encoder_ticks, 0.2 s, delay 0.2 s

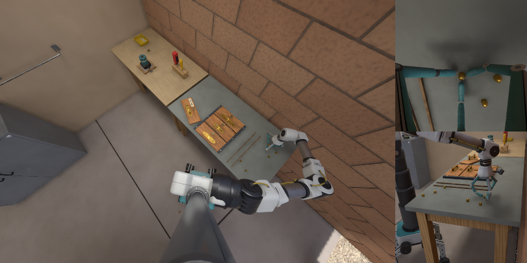R joints 45 73 -66 74 -97 67 -25, 458 -536 -13, 0 0 -100, -91 -42 0, 27, tips 0 -21 167, 17 10 167, -17 10 167. Torso joints 465. Base. Camera 32 -1 1124, 35 8 -93, 21 -98 -1
2558,2876,1296,2885,945,2816,1762,27,0,-21,167,17,10,167,-17,10,167,465,0,0,2048

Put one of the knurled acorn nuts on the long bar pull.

2555,2872,1295,2880,943,2810,1761,27,0,-21,167,17,11,167,-17,10,167,465,0,0,2048
